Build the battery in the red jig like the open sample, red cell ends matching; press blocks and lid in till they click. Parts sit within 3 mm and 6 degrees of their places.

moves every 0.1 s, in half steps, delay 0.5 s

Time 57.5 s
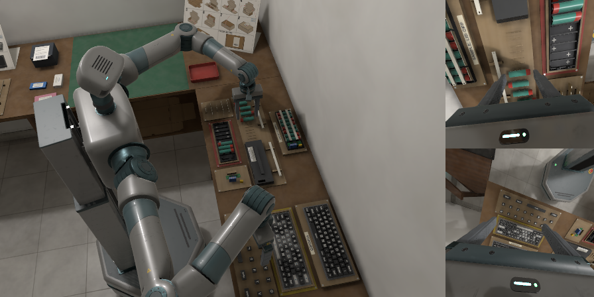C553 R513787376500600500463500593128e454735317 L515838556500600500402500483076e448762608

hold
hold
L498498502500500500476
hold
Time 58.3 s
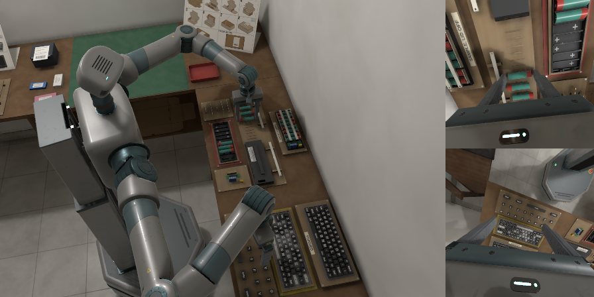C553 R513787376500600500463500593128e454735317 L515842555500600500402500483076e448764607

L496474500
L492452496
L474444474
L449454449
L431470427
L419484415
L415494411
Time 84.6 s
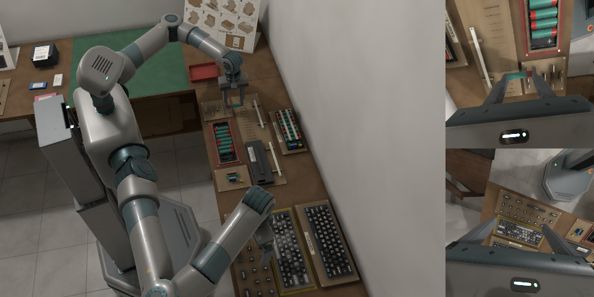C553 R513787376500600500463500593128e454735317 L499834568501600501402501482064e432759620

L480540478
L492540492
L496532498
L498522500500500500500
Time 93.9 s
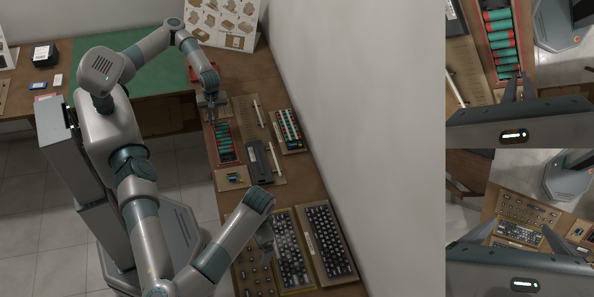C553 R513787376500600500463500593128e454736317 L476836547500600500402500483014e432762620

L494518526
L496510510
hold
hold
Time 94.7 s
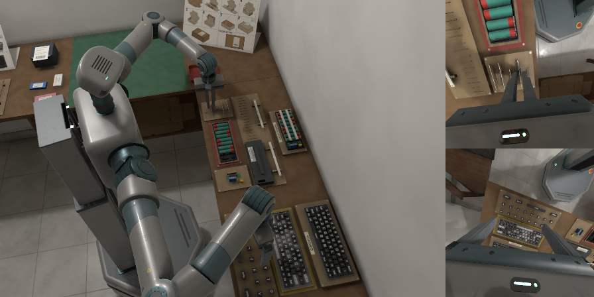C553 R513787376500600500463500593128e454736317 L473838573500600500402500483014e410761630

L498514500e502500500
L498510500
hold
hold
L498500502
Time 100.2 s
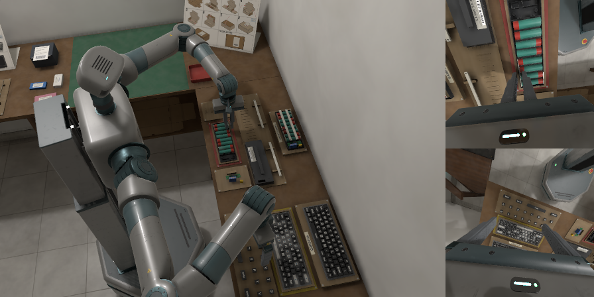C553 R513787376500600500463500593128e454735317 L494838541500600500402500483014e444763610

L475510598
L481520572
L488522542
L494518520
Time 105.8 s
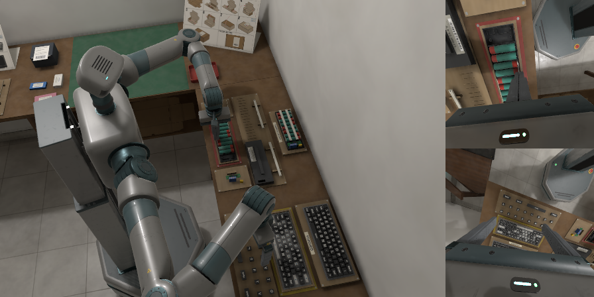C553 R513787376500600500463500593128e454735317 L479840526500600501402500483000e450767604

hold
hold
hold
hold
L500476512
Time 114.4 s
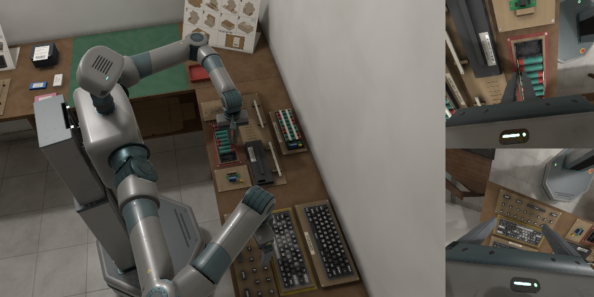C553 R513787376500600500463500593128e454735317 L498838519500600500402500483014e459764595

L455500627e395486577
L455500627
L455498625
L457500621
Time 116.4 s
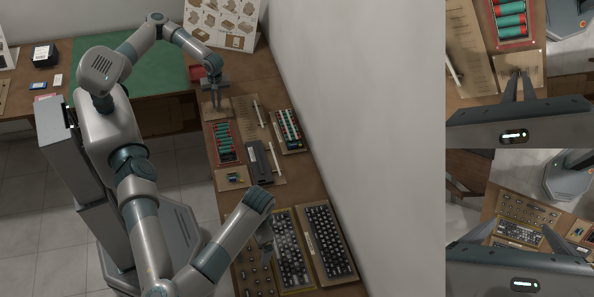C553 R513787376500600500463500593128e454735317 L479840575500600500402500483014e414761628

L498498500500500498486
hold
hold
L498500502500500500500
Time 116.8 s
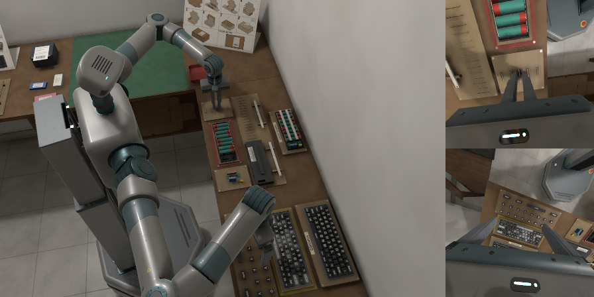C553 R513787376500600500463500593128e454735317 L479842575500600500402500483014e414762628

hold
hold
L498498500
hold
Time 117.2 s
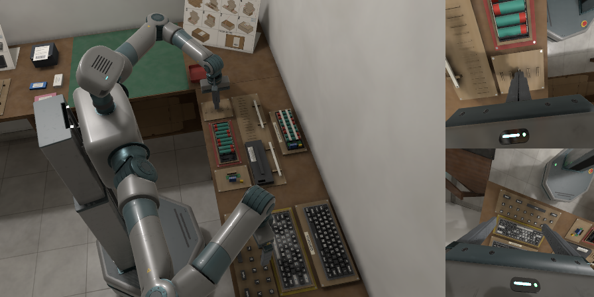C553 R513787376500600500463500593128e454735317 L479842575500600500402500483000e414762628

hold
L498470496
L498444484
L499440446502500500500e542468486
L501458406504500502500
L503480374506500502500
L504492360508500502500
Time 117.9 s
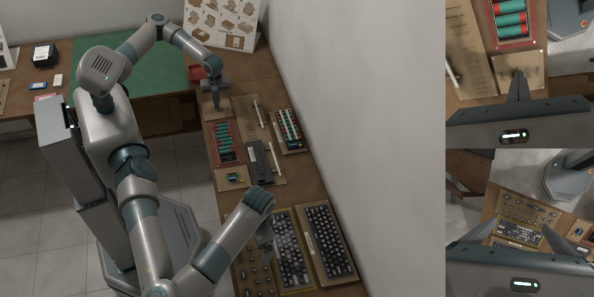C553 R513787376500600500463500593128e454735317 L479842575500600500402500483000e414763628

L502498356
L502498354506500502500
L502498354506500502500
L502498354506500502500e623508389
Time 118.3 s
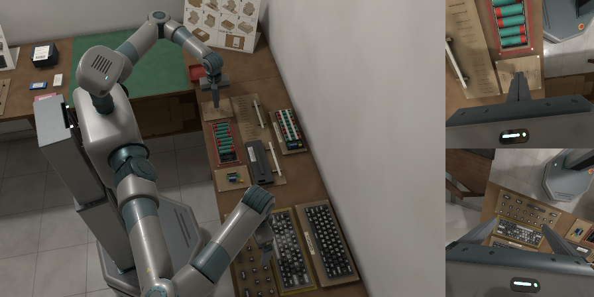C553 R513787377500600500463500593128e454735317 L479834568500600501402500483000e419759627

L504500354506500500500e617504381
L502502360506500500500
L501512384506500500500
L499520414
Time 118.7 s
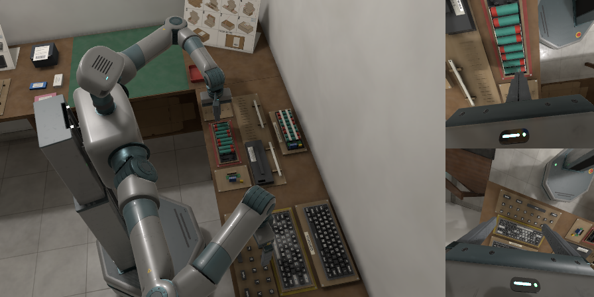C553 R513787376500600500463500593128e454735317 L481833545499600505402500483000e439760615

L499518450
hold
hold
L498500498
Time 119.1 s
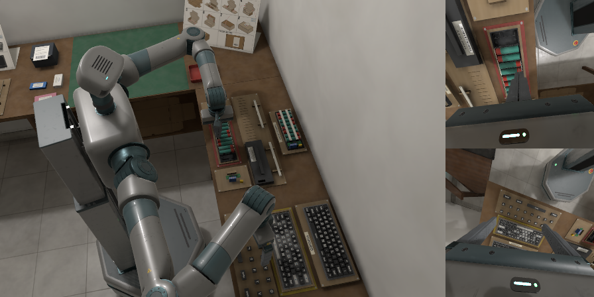C553 R513787376500600500463500593128e454735317 L482833521498600509402500482000e459761596

hold
hold
hold
L498506500
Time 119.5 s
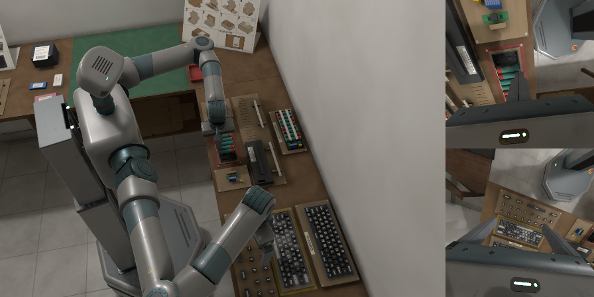C553 R513787376500600500463500593128e455736317 L482836510498599511402500482000e466763586

L498512500
L498516500
L498516500
L498512498
L498508498498500500500
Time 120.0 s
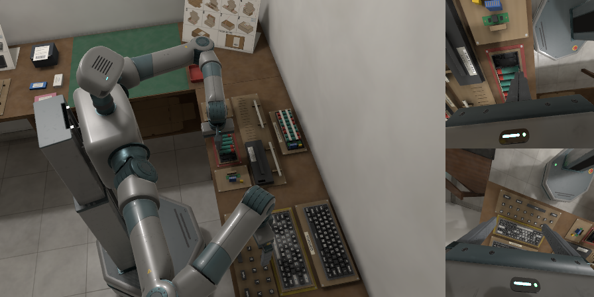C553 R513787376500600500463500593128e454736317 L482836510498599511402500482000e466763585

L498506500490500498500
L498504502482500496500
L498502504480500496500
L498502504
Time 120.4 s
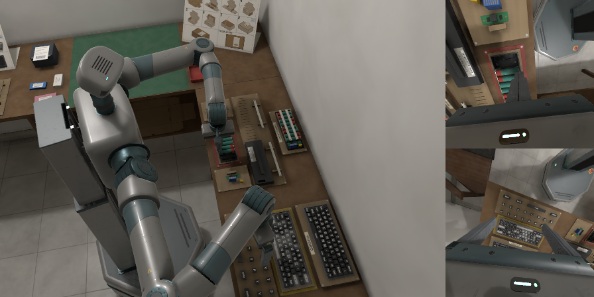C553 R513787376500600500463500593128e454736317 L482839510498599511402500482000e466765585

L498500502492500498500
L498500500
hold
hold
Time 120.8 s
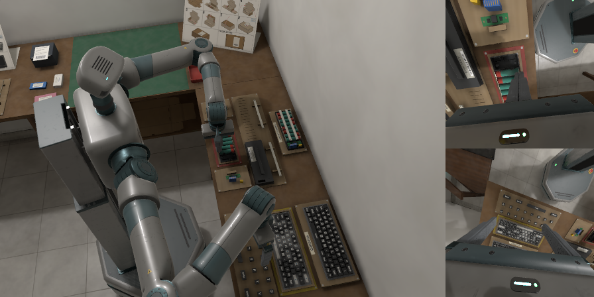C553 R513787376500600500463500593128e454736317 L482840510499600505402500482000e464767588

hold
L498498502500500500514
hold
hold
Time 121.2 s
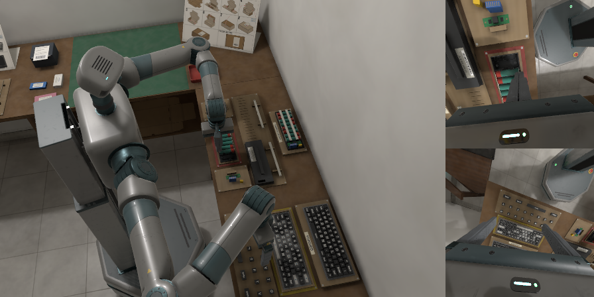C553 R513787376500600500463500593128e454736317 L482841510500600500402500483000e461768592

hold
hold
hold
L500470496
L504446484500502500509
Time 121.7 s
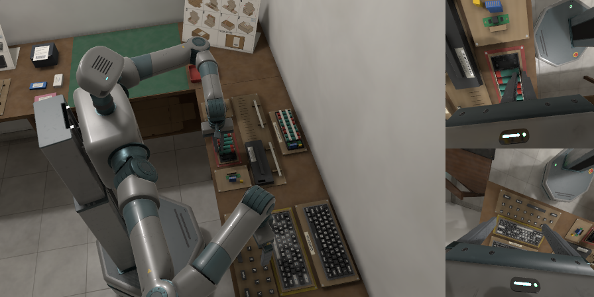C553 R513787376500600500463500593128e454736317 L482841510500600500402500482014e461769592

L517446448500504500500
L531464410500506500508
L541482382500506500500
L546492371500506500508
L546498367500506498500
L544500371498506498503
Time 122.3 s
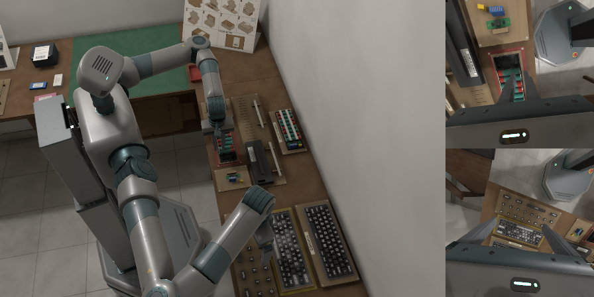C553 R513787376500600500463500593128e454736317 L483836508500600500401500483023e462766591

L537508392498506498500
L527518418
L515520452
L508516476
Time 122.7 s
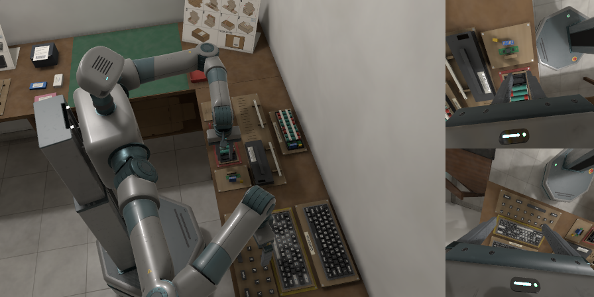C553 R513787376500600500463500593128e454736317 L490833490499600501401499486039e471764576

hold
hold
L498500500
hold
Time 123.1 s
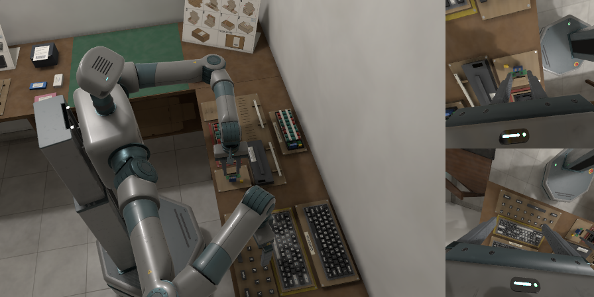C553 R513787376500600500463500593128e455736317 L496835473499600501401499489042e478765557

hold
L498508502
L498516502
L498522502
L498520502
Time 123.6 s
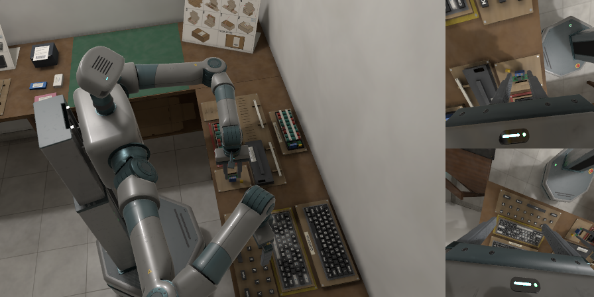C553 R513787376500600500463500593128e455736317 L497836471500600500401500489042e479767554

L498514502
hold
hold
hold
L496500500500500500460
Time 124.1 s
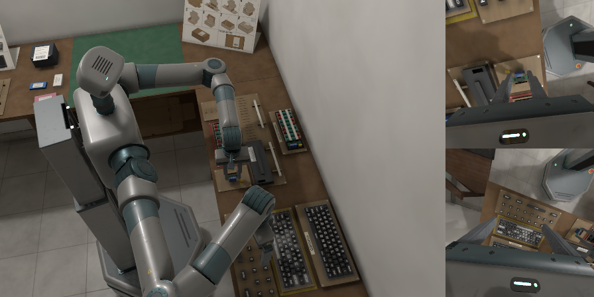C553 R513787376500600500463500593128e455736317 L497839471500600500401500489042e478768554

L496500500500500500460
L496498500500500500471
hold
hold
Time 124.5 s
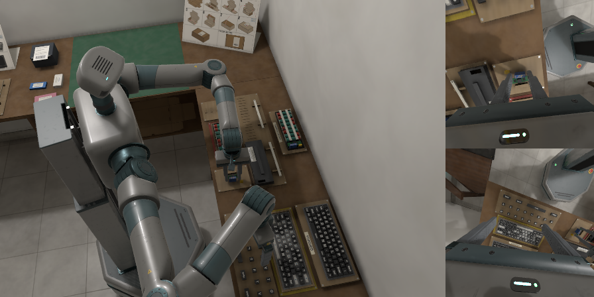C553 R513787376500600500463500593128e455736317 L497841471500600500401500489042e478769555

hold
L498494502
L498488500
L490490492
L482498484
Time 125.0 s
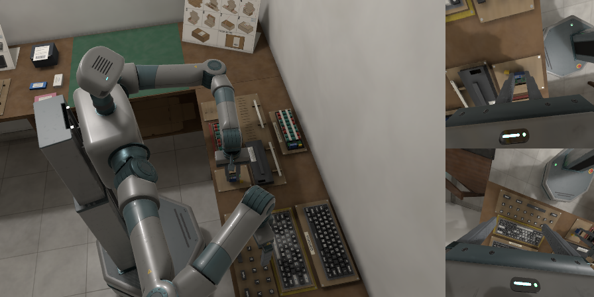C553 R513787376500600500463500593128e455736317 L497841471500600500401500489029e478769554

L482504484
L488506490500502500510
L494504498
L496502502500500500509
L498500502
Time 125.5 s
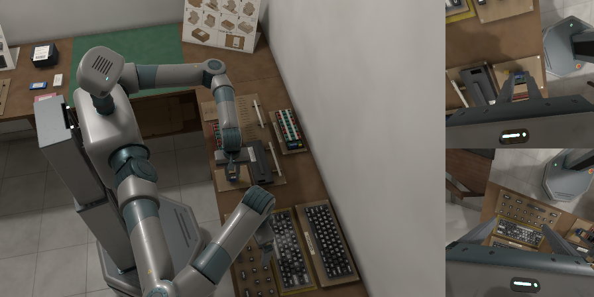C553 R513787376500600500463500593128e455736317 L496840471500600500401500489029e478769554

hold
hold
L498484500
L498472500
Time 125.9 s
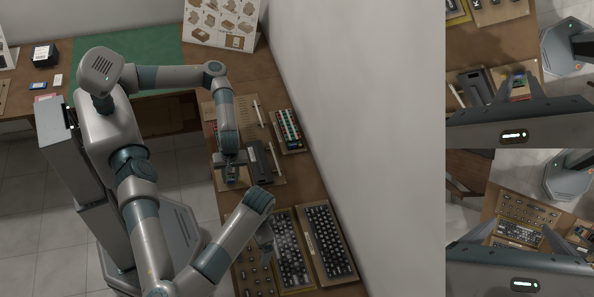C553 R513787376500600500463500593128e455736317 L494841469500600500401500490042e479769553

L498462500
L498464506500500500489
L500474526500496500500
L507486550500492500492
L511494564500490500500
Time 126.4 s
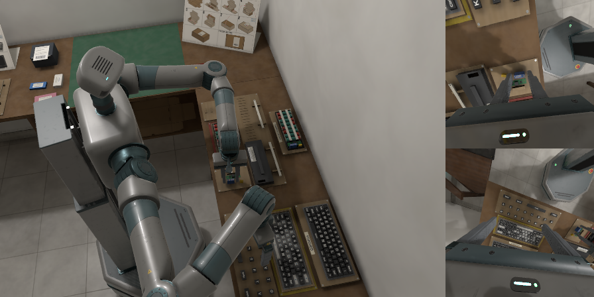C553 R513787376500600500463500593128e455736317 L494840469500600500401500489042e479769553

L511500566500490500500
L507514546
L502524526
L498526510
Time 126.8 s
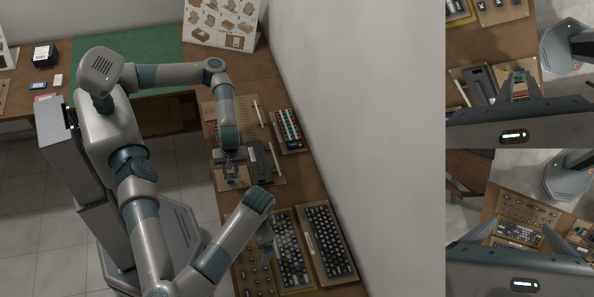C553 R513787376500600500463500593128e455736317 L495835471500600500401500488023e479766554

L498520504
hold
hold
hold
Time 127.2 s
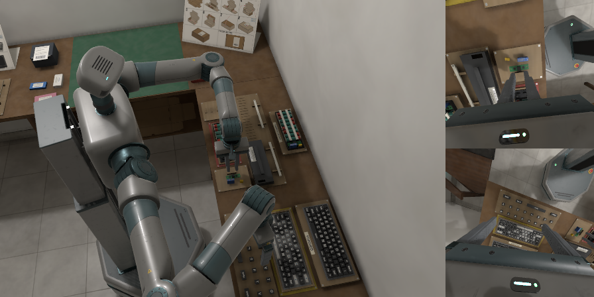C553 R513787377500600500463500593128e455736317 L497836480500600500401500484023e477766562

hold
L500502484
L502506472
L504510468
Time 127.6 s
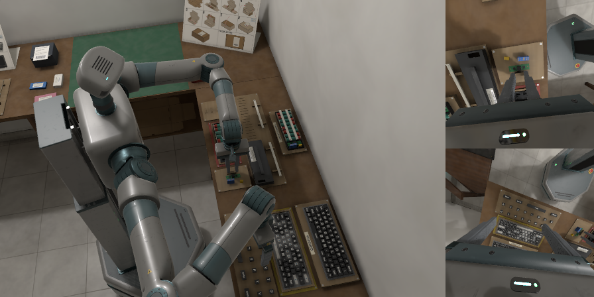C553 R513787376500600500463500593128e454736317 L497839481500600500401500483023e476768563

L504514476
L500516488
L498518496
L498514500
L498510500
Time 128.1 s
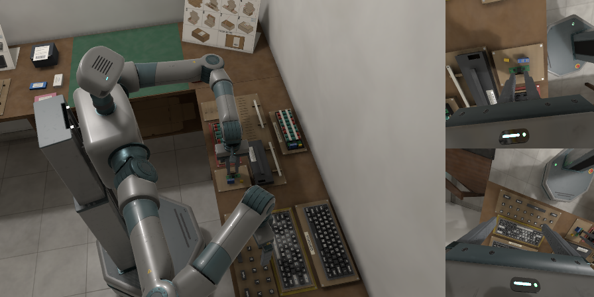C553 R513787376500600500463500593128e454736317 L497840479500600500401500483023e476769561

hold
hold
hold
L498498502498500498477
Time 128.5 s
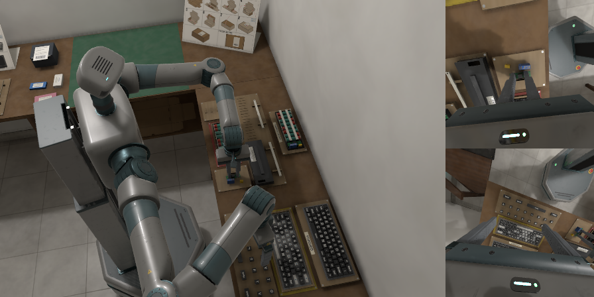C553 R513787376500600500463500593128e455736317 L497842476500600500401500483023e477770558

hold
hold
L498498500500500500500
hold
